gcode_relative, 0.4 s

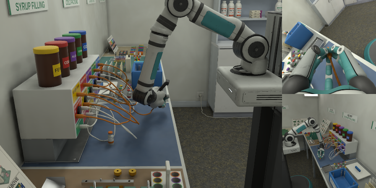R 418 -182 872, -39 -84 -37, 15 34 -93, 8, tips 0 -10 145, 11 -4 146, 9 10 146, -8 10 146, -11 -4 146. Base. Camera 496 1192 1375, 2 -94 -33, -100 -2 -2

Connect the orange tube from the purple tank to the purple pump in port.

G91 G1 X11.8 Y-1.5 Z25.9 A1.0 B-3.1 C0.0 S19.7
M100 (index) 0.9 0.9 -0.5
M100 (middle) -1.2 1.1 0.1
